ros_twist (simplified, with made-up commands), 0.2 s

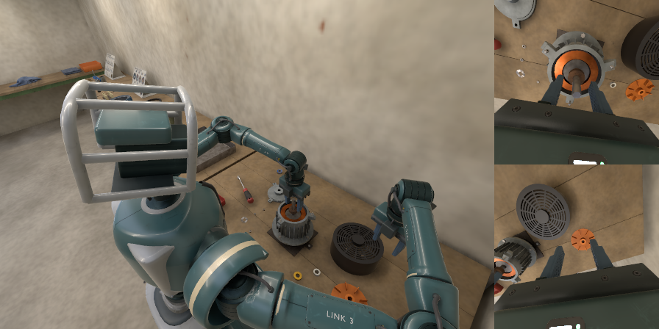R 476 -361 253, 0 1 -100, -16 -99 -1, 50. L 446 -40 192, 0 -1 -100, 1 -100 1, 48. Base. Camera -29 -423 869, 46 64 -61, 76 -64 -10

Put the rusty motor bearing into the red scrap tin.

right_twist: {linear: {x: 0.000, y: 0.000, z: 0.000}, angular: {x: 0.00, y: 0.00, z: 0.00}}
right_gripper: {position: 0.050}
left_twist: {linear: {x: -0.001, y: 0.000, z: -0.083}, angular: {x: 0.00, y: 0.00, z: 0.00}}
left_gripper: {position: 0.048}
cmd_vel: {linear: {x: 0.000, y: 0.000}, angular: {z: 0.00}}
